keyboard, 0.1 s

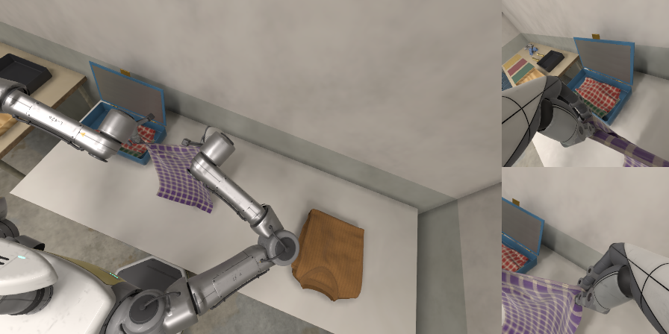R -72 760 476, -31 95 4, 17 2 98, 0, tips 17 42 135, 26 53 135, 7 55 137, -11 51 132. L -321 783 506, 15 99 2, 69 -9 -72, 0, tips 18 -46 133, 25 -58 135, 7 -53 136, -11 -51 131. Base. Camera 1982, 12 87 47, 99 -14 0

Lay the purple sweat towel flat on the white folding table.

R> d3 f3 w5 L> d1 f3 w6
